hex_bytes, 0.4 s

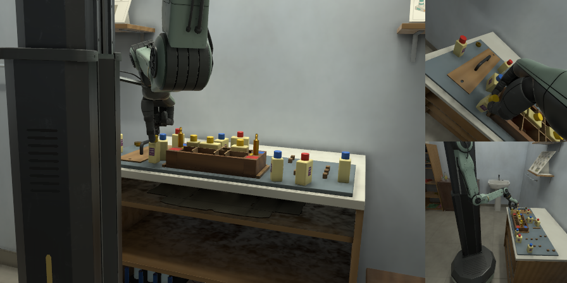R -165 223 1218, 0 100 0, 19 0 98, 6, tips 19 37 148, 22 71 150, 8 53 85, -14 48 75. Base. Camera 327, 1 19 98, 100 -3 0

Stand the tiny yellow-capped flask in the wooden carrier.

5BB8464EE800800800FFF8008008008008008008018027D38018087D0800800800
